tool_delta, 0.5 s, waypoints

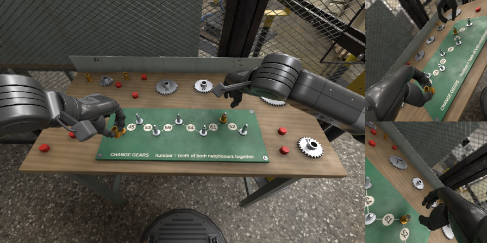R 158 393 373, 8 99 11, -19 -9 98, 25, tips 16 27 124, 24 67 125, 6 67 126, -10 41 60, -22 41 55. L -186 381 249, 0 100 -1, -45 -1 -89, 10, tips 15 -33 124, 24 -57 125, 6 -58 125, -10 -42 57, -22 -41 51. Base. Head 0 50. Camera 482, 0 81 59, 100 0 0

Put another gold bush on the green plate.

R423586511487503520501t499499500i500500500m500501499r500499506l501498505 L595426500501500504490t501488496i499506498m500506497r500500500l500500500 B500500500
